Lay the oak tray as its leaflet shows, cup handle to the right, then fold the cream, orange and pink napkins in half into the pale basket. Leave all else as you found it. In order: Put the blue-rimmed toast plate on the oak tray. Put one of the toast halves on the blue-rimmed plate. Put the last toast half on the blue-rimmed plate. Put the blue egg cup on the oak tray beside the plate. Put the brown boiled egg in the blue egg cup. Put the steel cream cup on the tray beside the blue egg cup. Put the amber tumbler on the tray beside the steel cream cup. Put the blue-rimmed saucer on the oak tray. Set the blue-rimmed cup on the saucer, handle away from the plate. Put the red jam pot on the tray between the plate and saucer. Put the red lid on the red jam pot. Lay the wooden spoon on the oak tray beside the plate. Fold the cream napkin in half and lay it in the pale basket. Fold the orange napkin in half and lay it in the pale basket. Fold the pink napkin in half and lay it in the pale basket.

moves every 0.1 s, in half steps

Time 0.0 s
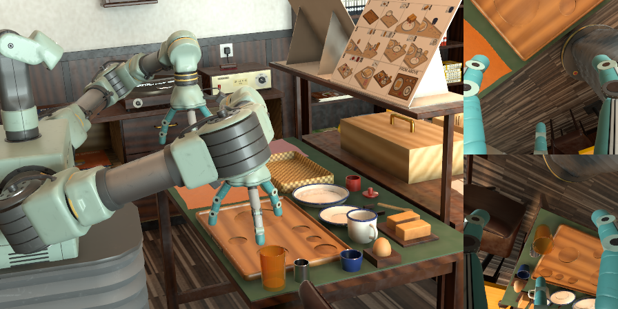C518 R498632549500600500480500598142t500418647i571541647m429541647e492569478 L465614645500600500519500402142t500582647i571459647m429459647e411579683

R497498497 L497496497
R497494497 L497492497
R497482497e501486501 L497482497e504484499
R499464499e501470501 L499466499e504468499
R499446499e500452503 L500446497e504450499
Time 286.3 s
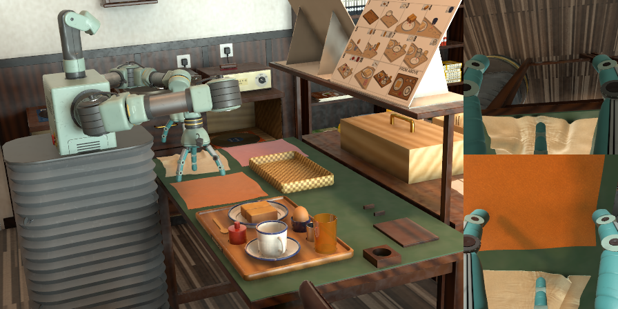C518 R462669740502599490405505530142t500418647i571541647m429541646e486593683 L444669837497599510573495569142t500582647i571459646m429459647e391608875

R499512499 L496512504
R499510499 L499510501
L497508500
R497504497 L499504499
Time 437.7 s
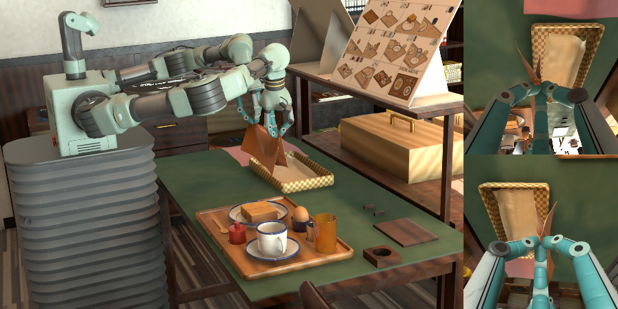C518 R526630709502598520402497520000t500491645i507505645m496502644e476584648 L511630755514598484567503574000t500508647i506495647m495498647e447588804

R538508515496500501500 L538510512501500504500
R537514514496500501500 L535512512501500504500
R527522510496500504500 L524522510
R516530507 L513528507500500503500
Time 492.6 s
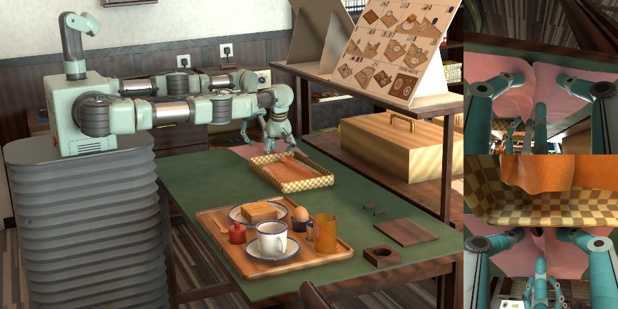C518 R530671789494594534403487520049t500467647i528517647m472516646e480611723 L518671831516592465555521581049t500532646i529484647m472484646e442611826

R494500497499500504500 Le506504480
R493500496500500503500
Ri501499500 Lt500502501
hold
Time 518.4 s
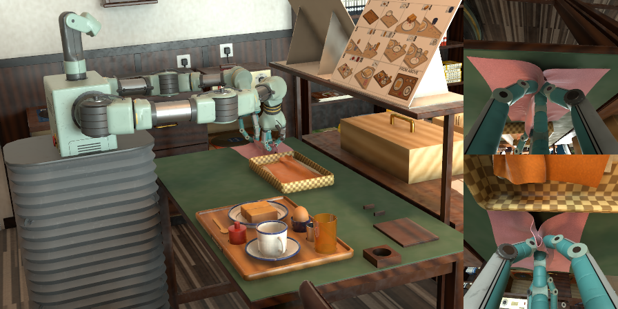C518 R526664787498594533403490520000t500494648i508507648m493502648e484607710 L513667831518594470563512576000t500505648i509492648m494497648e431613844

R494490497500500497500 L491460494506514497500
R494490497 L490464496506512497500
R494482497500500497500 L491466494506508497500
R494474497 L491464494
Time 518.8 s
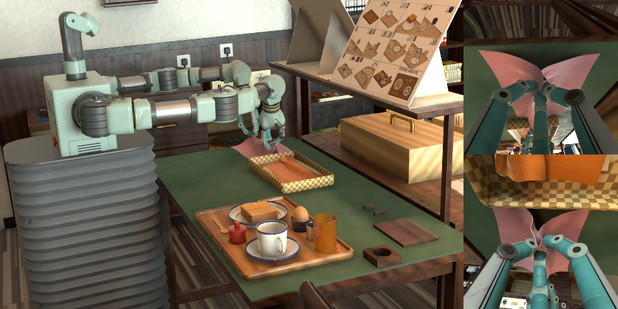C518 R526662787499594533402492520000t500494648i508507648m493502648e485606709 L512662830518594472568509573000t500505648i509492648m494497648e431609845

R491464497497502497500 L493460496504502499500
R491458497497502497500 L491456497504500499500
R491452497496502496500 L490452496506500500500
R490448496496500496500 L489446494507500499500
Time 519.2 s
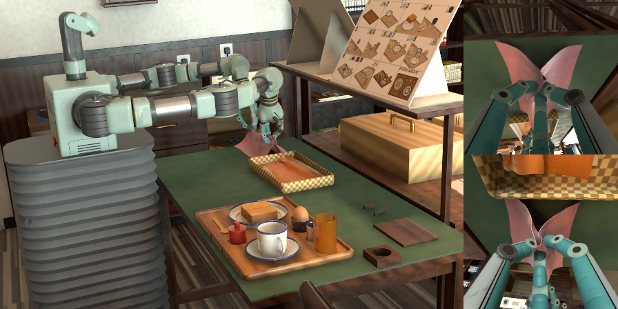C518 R525656786501595532403494521000t500494648i508507648m493502648e485602709 L511655830518595474568506573000t500505648i509492648m494497648e430605847

R490440496494500494500 L490442493507500499500
R487436496494500494500 L490436493507500499500
R487432493496502493500 L489432492508498497500
R487430490494502494500 L487428487508498497500
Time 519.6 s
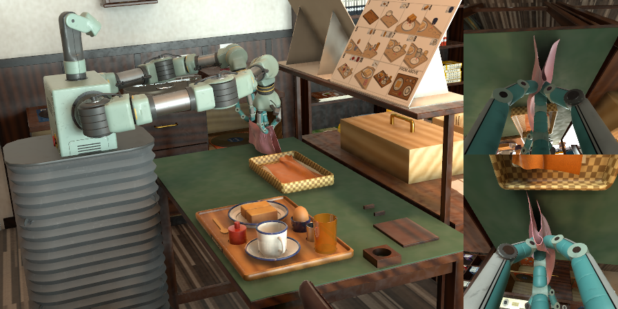C518 R524646786504596529402498522000t500494648i508507648m493502648e484596708 L510646829520596479568502573000t500505648i509492648m494497648e429599848

R487430479494502494500 L487430476508498500500e501466490
R486432466493500496500 L488434463508500500500
R486442452493500496500 L488442449507500501500
R488450441494500497500 L490448439507500501500
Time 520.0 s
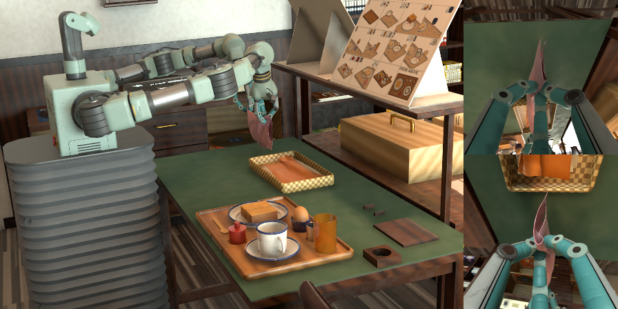C518 R522636781507596525402501522000t500494648i508507648m493502648e484588705 L509636824520597483568499574000t500505648i509492648m494497648e429594847

R491458435493500499500 L491458432507500501500
R494464432 L492464428507500501500
R498474428494500500500 L498474425
R504484425 L504482425
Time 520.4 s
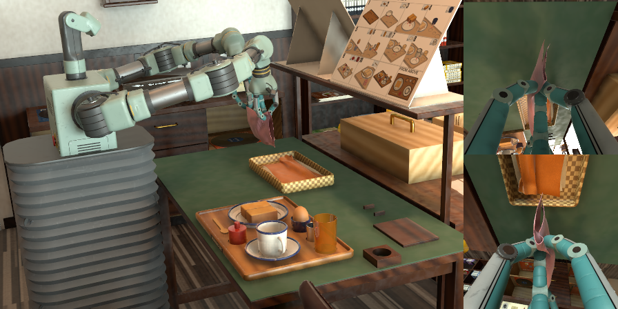C518 R522631770508597523403502522000t500494648i508507648m493502648e484583696 L508630813519597486568497573000t500505648i509492648m494497648e431589843

R508490424 L508490424
R509494422 L508496424
R511496424 L508496424500498500500
R511498424 L509498422
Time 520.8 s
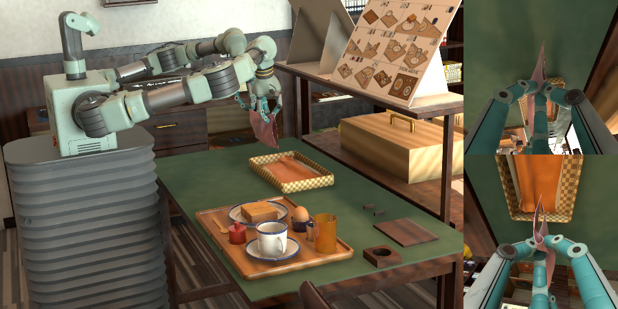C518 R524630758507597522403502522000t500494648i508507648m493502648e485582685 L510630801519597487567497574000t500505648i509492648m494497648e435588837

R509498425499498499500 L509498422
R509498425 L511498424
R511496424 L509498425500500500500
R512496425 L509498425
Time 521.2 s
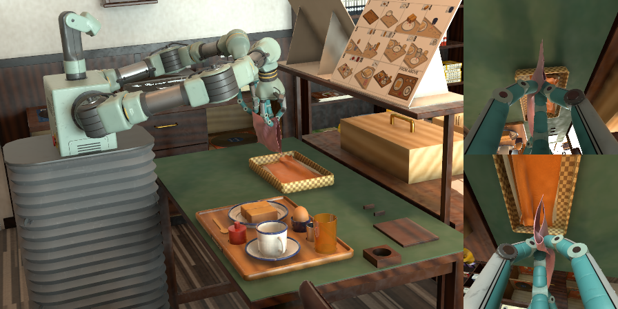C518 R526630745508597522402503522000t500494648i508507648m493502648e484583675 L513630788519597487567497574000t500505648i509492648m494497648e439588829

R512496425 L509498425
R511498426 L509498425
R509498428 L509496428501498499500
R508498432 L509496431
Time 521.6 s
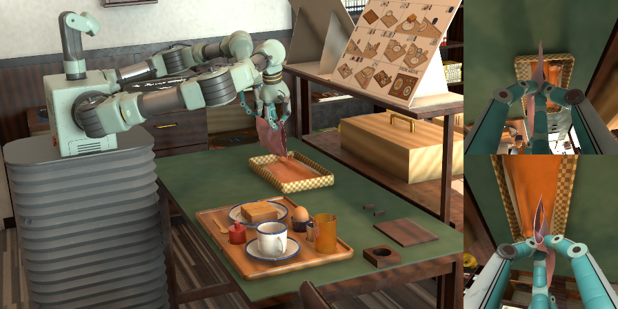C518 R529630734508597522402503521000t500494648i508507648m493502648e482583666 L515630776519597487567497574000t500505648i509492648m494497648e443587820

R508496435 L508496435
R508496441497500500500 L507498442500500500500
R508496446 L505498446
R505496452 L504498450500500500500
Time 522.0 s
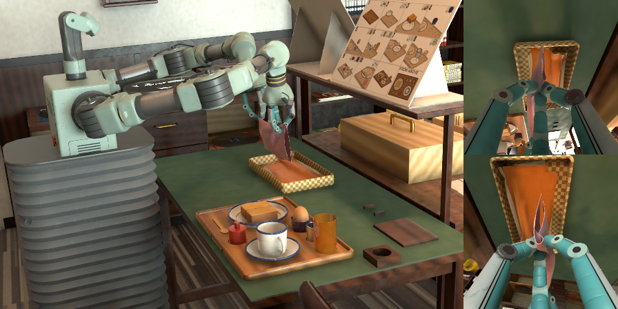C518 R530630724508597521402503521000t500494648i508507648m493502648e480583659 L517630767519597488567497574000t500505648i509492648m494497648e446587811

R504496456 L504498456
R503498460 L503498460
R503498466 L503496466
R504498470 L501496470
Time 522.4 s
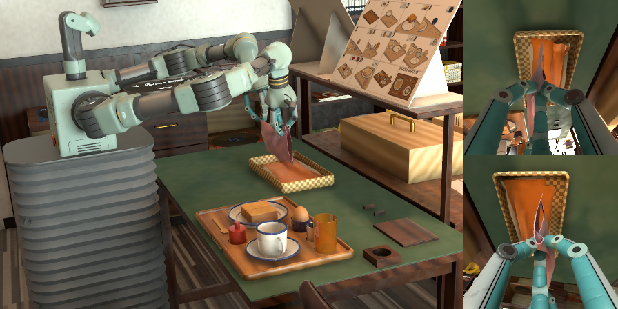C518 R532630717508598521402503521000t500494648i508507648m493502648e479584655 L518630760519597488567497575000t500505648i509492648m494497648e447586804

R503496477 L500496477
R501496482 L498498482
hold
L497498494
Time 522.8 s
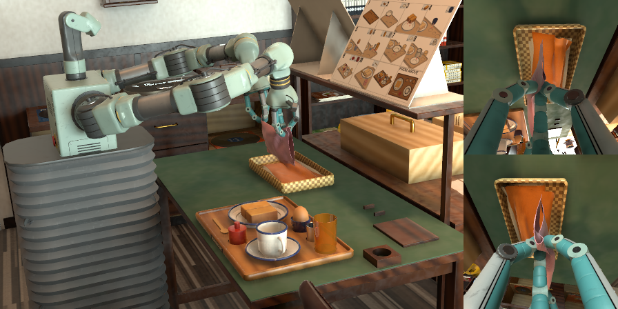C518 R532630714508598521402503521000t500494648i508507648m493502648e478584653 L518630757519597488567497575000t500505648i509492648m494497648e447586800

hold
hold
hold
hold
hold
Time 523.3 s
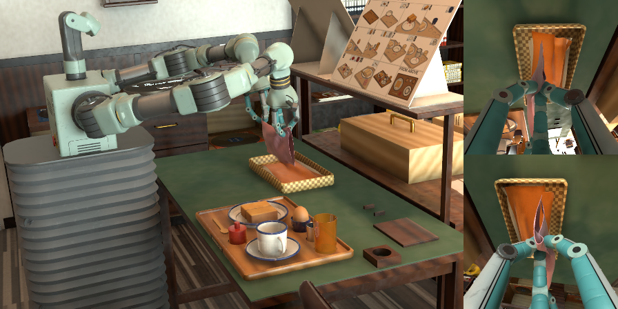C518 R532630714508598521402503521000t500494648i508507648m493502648e478584653 L519630757519597488567497575000t500505648i509492648m494497648e447586800

R497496503 L496498504
R496496504
hold
hold
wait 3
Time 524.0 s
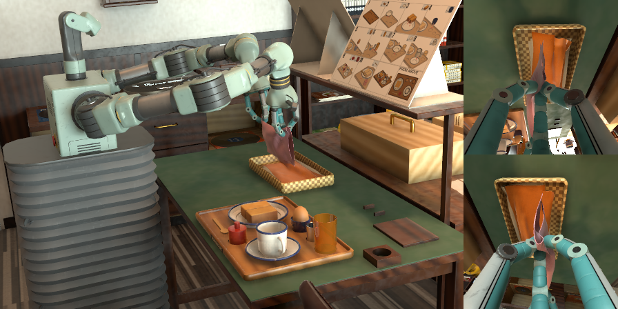C518 R532630715508598521402503521000t500494648i508507648m493502648e478584653 L519630757519597488567497575000t500505648i509492648m494497648e447586800

R499498501
hold
R499498501500498500500
hold
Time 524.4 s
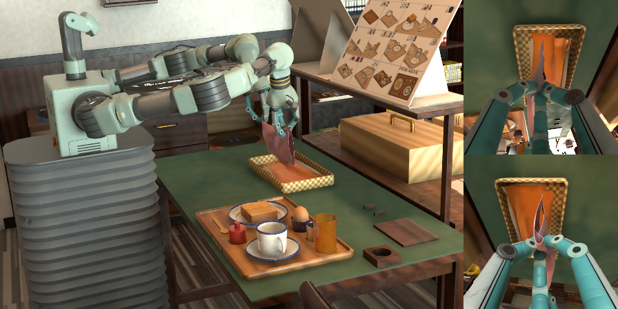C518 R533630715508598521402503521000t500494648i508507648m493502648e478584653 L519630757519597488567497575000t500505648i509492648m494497648e447586800

hold
hold
R496496501
hold
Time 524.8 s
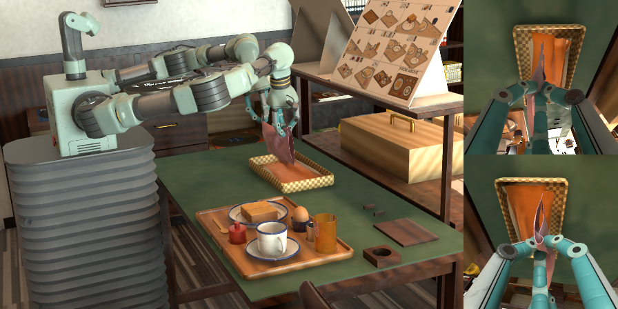C518 R533630715508598521402503521000t500494648i508507648m493502648e478584653 L519630757519597488567497575000t500505648i509492648m494497648e447586800

hold
hold
hold
hold
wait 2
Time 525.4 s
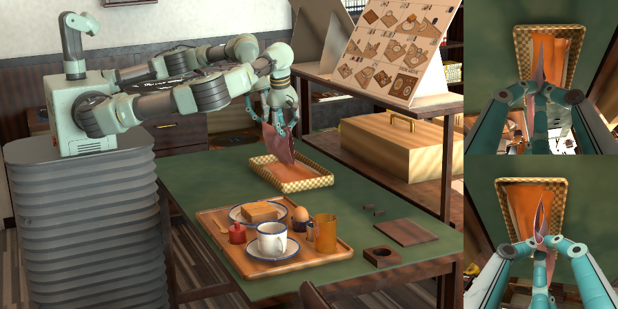C518 R532630715508598521402503521000t500494648i508507648m493502648e478584653 L519630757519597488567497575000t500505648i509492648m494497648e447586800

hold
hold
hold
hold
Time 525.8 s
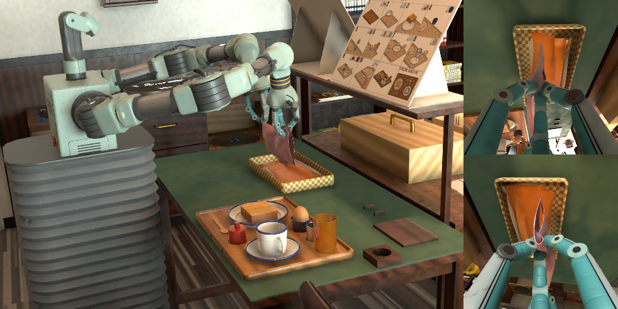C518 R532630715508598521402503521000t500494648i508507648m493502648e478584653 L519630757519597488567497575000t500505648i509492648m494497648e447586800

hold
hold
hold
hold
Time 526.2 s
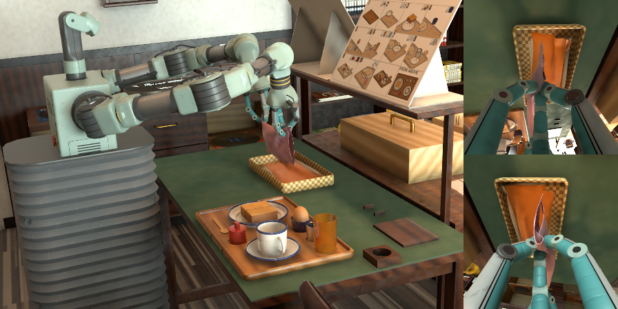C518 R532630715508598521402503521000t500494648i508507648m493502648e478584653 L519630757519597488567497575000t500505648i509492648m494497648e447586800

hold
hold
hold
hold
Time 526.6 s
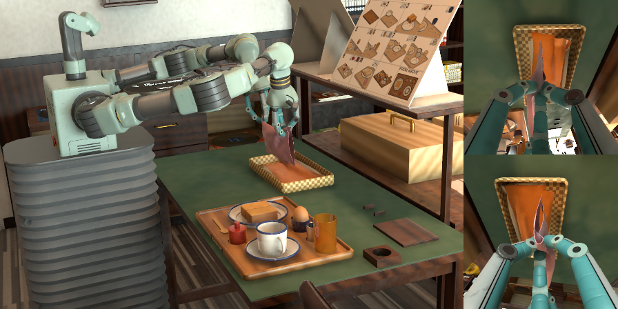C518 R532630715508598521402503521000t500494648i508507648m493502648e478584653 L519630757519597488567497575000t500505648i509492648m494497648e447586800

hold
hold
hold
hold
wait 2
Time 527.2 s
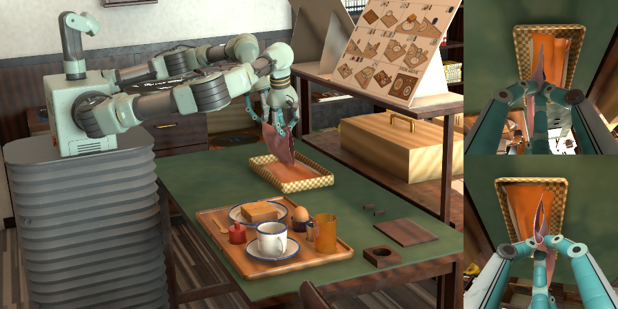C518 R532630715508598521402503521000t500494648i508507648m493502648e478584653 L519630757519597488567497575000t500505648i509492648m494497648e447586800

hold
hold
hold
hold
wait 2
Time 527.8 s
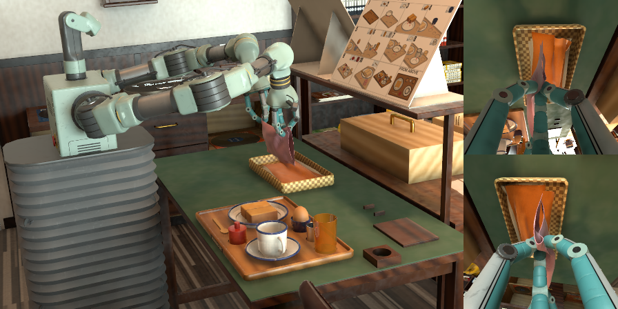C518 R532630715508598521402503521000t500494648i508507648m493502648e478584653 L519630757519597488567497575000t500505648i509492648m494497648e447586800

hold
hold
hold
hold
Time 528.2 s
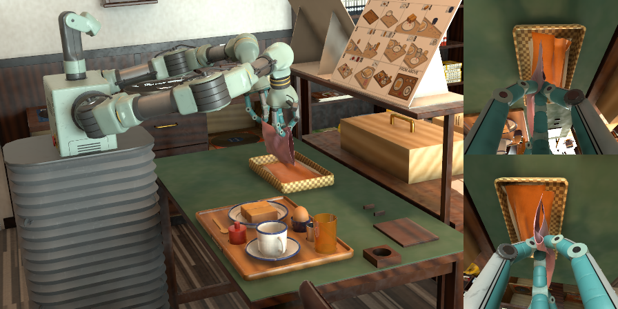C518 R532630715508598521402503521000t500494648i508507648m493502648e478584653 L519630757519597488567497575000t500505648i509492648m494497648e447586800

hold
hold
hold
hold
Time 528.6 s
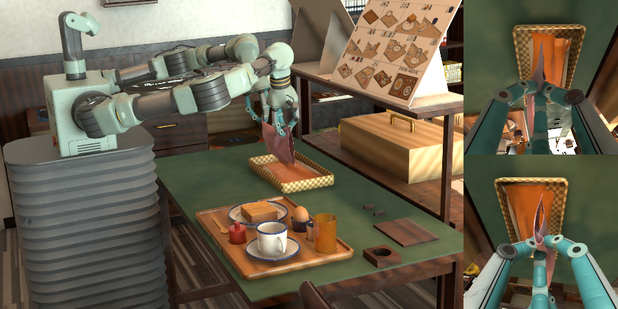C518 R532630715508598521402503521000t500494648i508507648m493502648e478584653 L519630757519597488567497575000t500505648i509492648m494497648e447586800

hold
hold
hold
hold
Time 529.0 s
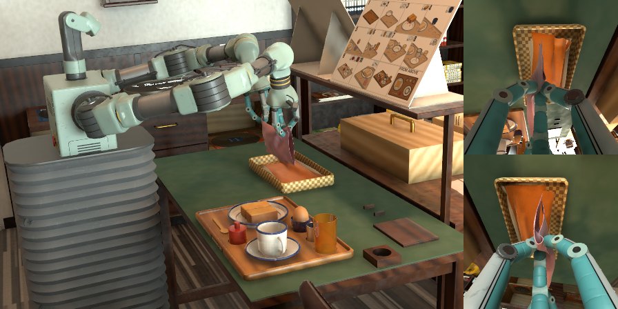C518 R532630715508598521402503521000t500494648i508507648m493502648e478584653 L519630757519597488567497575000t500505648i509492648m494497648e447586800

hold
hold
hold
hold
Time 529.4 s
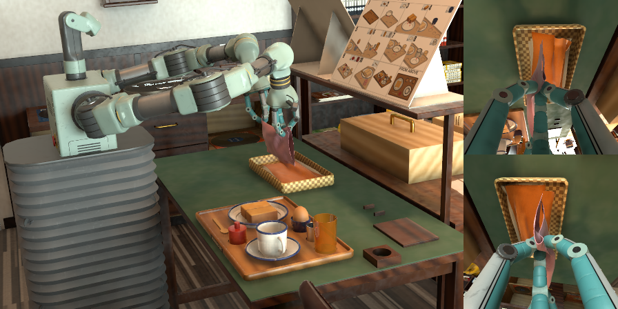C518 R532630715508598521402503521000t500494648i508507648m493502648e478584653 L519630757519597488567497575000t500505648i509492648m494497648e447586800

hold
hold
hold
hold
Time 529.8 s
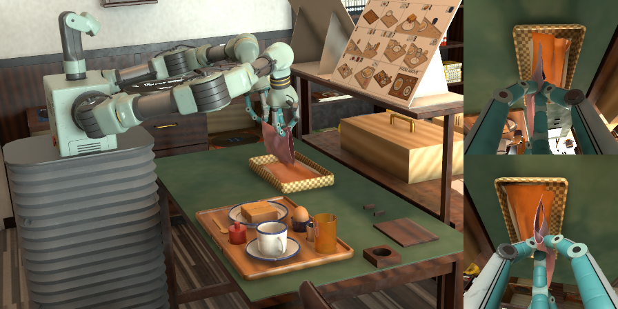C518 R532630715508598521402503521000t500494648i508507648m493502648e478584653 L519630757519597488567497575000t500505648i509492648m494497648e447586800

hold
hold
hold
hold
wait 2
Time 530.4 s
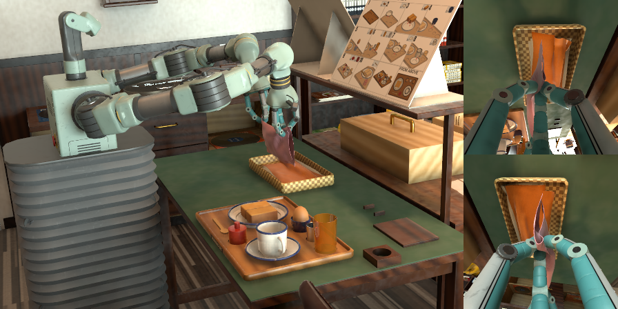C518 R532630715508598521402503521000t500494648i508507648m493502648e478584653 L519630757519597488567497575000t500505648i509492648m494497648e447586800

hold
hold
hold
hold
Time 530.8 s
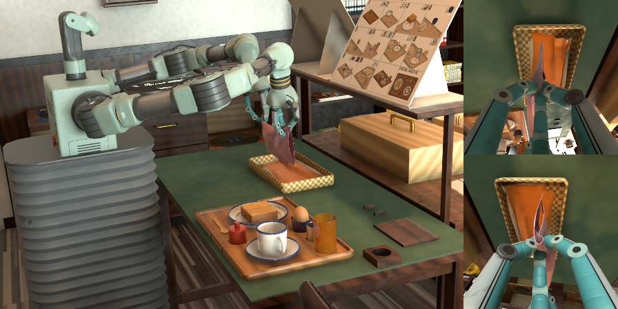C518 R532630715508598521402503521000t500494648i508507648m493502648e478584653 L519630757519597488567497575000t500505648i509492648m494497648e447586800

hold
hold
hold
hold
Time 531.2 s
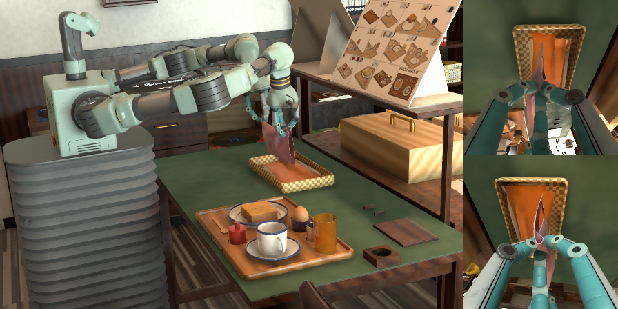C518 R532630715508598521402503521000t500494648i508507648m493502648e478584653 L519630757519597488567497575000t500505648i509492648m494497648e447586800

hold
hold
hold
hold
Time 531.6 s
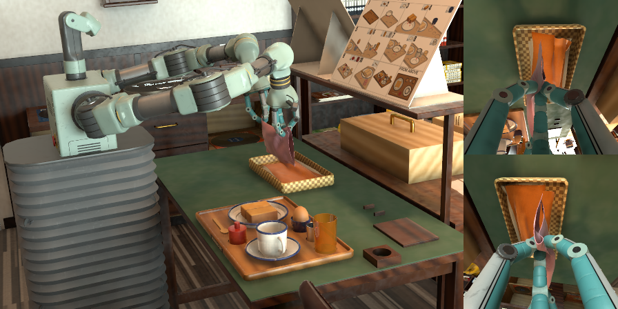C518 R532630715508598521402503521000t500494648i508507648m493502648e478584653 L519630757519597488567497575000t500505648i509492648m494497648e447586800

hold
hold
hold
hold
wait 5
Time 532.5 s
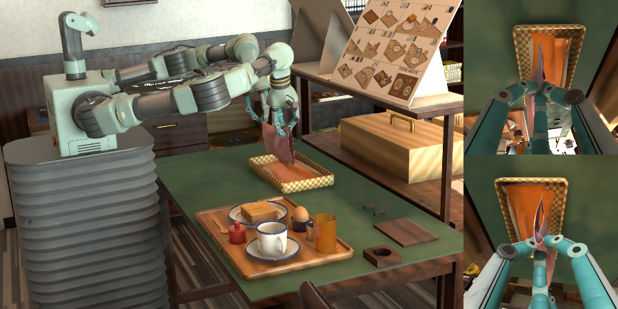C518 R532630715508598521402503521000t500494648i508507648m493502648e478584653 L519630757519597488567497575000t500505648i509492648m494497648e447586800

hold
hold
hold
hold
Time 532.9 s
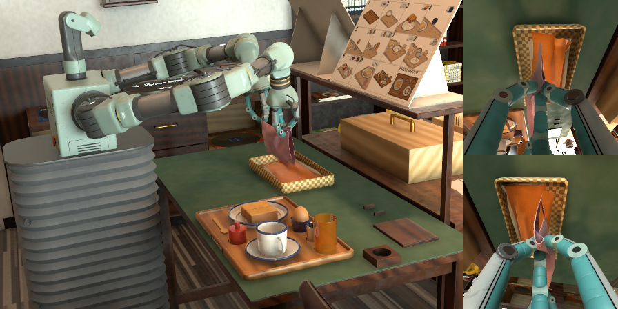C518 R532630715508598521402503521000t500494648i508507648m493502648e478584653 L519630757519597488567497575000t500505648i509492648m494497648e447586800

hold
hold
hold
hold
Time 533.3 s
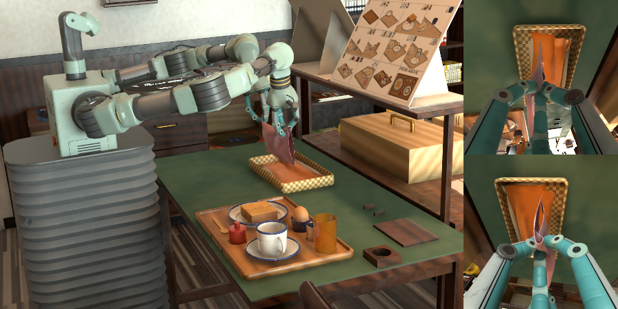C518 R532630715508598521402503521000t500494648i508507648m493502648e478584653 L519630757519597488567497575000t500505648i509492648m494497648e447586800

hold
hold
hold
hold
hold
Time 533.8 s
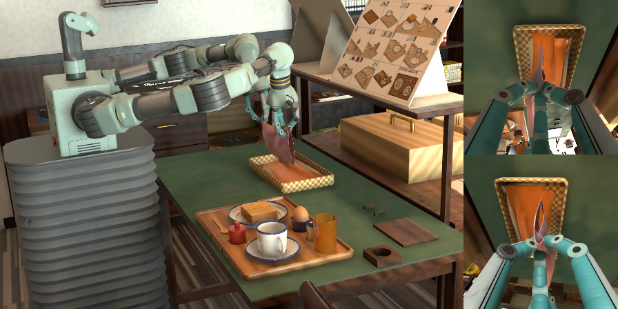C518 R532630715508598521402503521000t500494648i508507648m493502648e478584653 L519630757519597488567497575000t500505648i509492648m494497648e447586800

hold
hold
hold
hold
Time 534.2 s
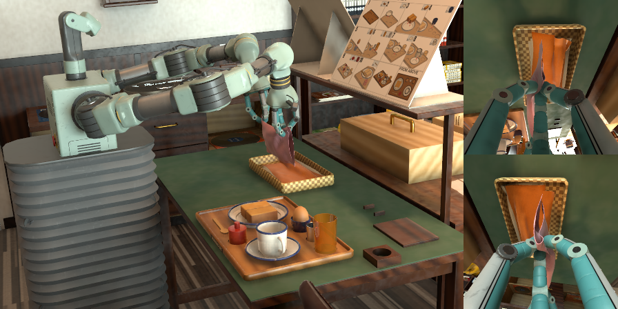C518 R532630715508598521402503521000t500494648i508507648m493502648e478584653 L519630757519597488567497575000t500505648i509492648m494497648e447586800

hold
hold
hold
hold
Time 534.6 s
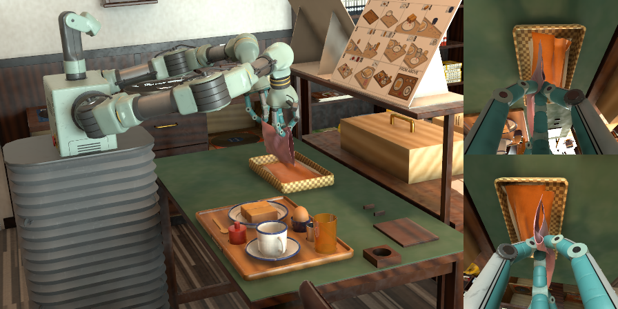C518 R532630715508598521402503521000t500494648i508507648m493502648e478584653 L519630757519597488567497575000t500505648i509492648m494497648e447586800

hold
hold
hold
hold
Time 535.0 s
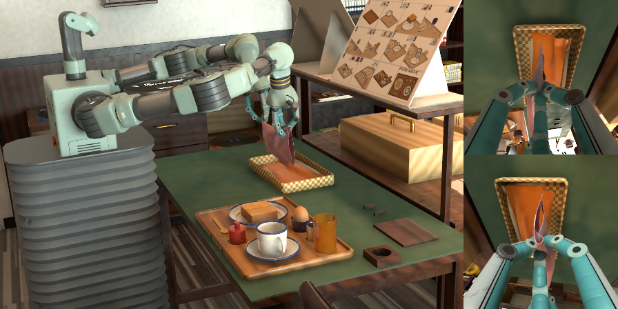C518 R532630715508598521402503521000t500494648i508507648m493502648e478584653 L519630757519597488567497575000t500505648i509492648m494497648e447586800

hold
hold
hold
hold
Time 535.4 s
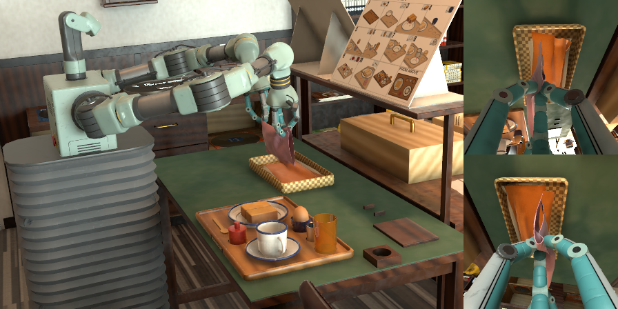C518 R532630715508598521402503521000t500494648i508507648m493502648e478584653 L519630757519597488567497575000t500505648i509492648m494497648e447586800

hold
hold
hold
hold
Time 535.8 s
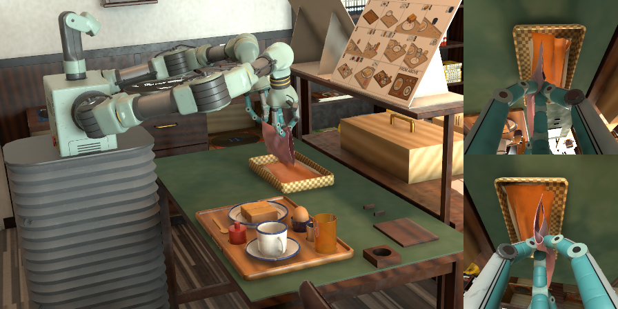C518 R532630715508598521402503521000t500494648i508507648m493502648e478584653 L519630757519597488567497575000t500505648i509492648m494497648e447586800

hold
hold
hold
hold
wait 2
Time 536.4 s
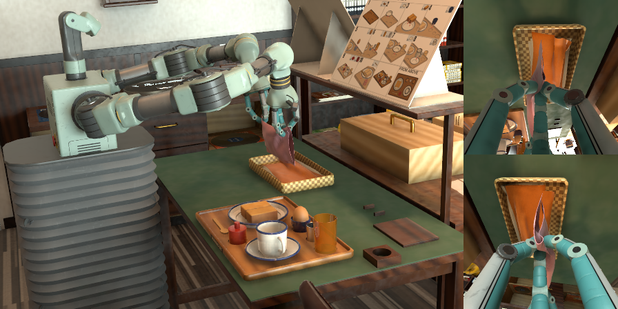C518 R532630715508598521402503521000t500494648i508507648m493502648e478584653 L519630757519597488567497575000t500505648i509492648m494497648e447586800

R501498501500500497500 L500498503501500499500
R507498504501502496500 L506500506503500497500
R514500506501502493500 L513500507503500494500
R518500507503502491500 L517500508504498493500
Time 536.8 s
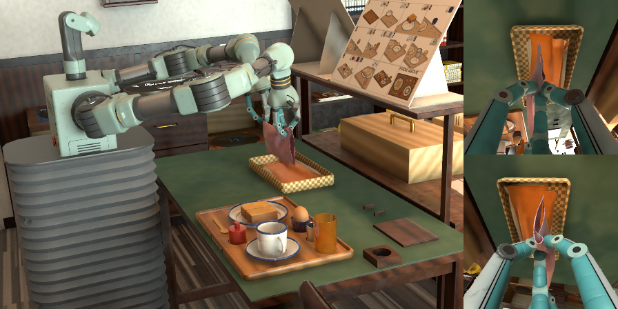C518 R534631715509597521402505521000t500494648i508507648m493502648e478584654 L520630758520597489566495575000t500505648i509492648m494497648e448586799

R523502508501500490500 L520502508504498490500
R524502510503500489500 L523502508504498490500
R527502510501500487500 L527504510504500487500
R528502511503502486500 L530504510504500487500
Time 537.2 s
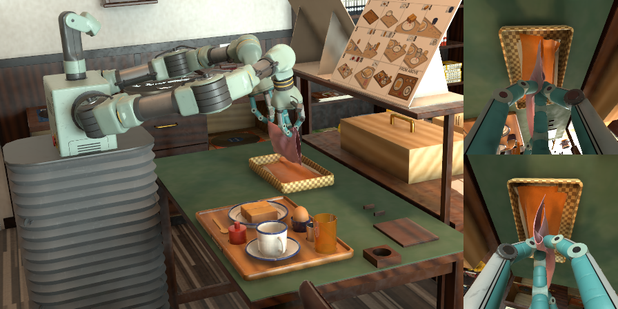C518 R538631716515596522403510521000t500494648i508507648m493502648e479585655 L524631759525596491566490575000t500505648i509492648m494497648e448587797

R531502511503502486500 L531504511504498487500
R531504511503502486500 L531504511504498487500
R531504511503502486500 L530504510506498486500
R531504511503502486500 L528506511506498486500
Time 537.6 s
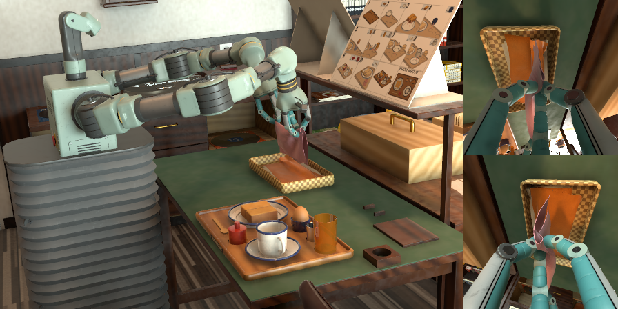C518 R544632718522595524404517523000t500494648i508507648m493502648e480587656 L530632761531595494564484575000t500505648i509492648m494497648e448588795

R528510511503502489500 L527510510506498489500
R528514511501500490500 L526514511504500490500
R524520510501500490500 L523520508506500491500
R523524508501500490500 L520524508506500491500
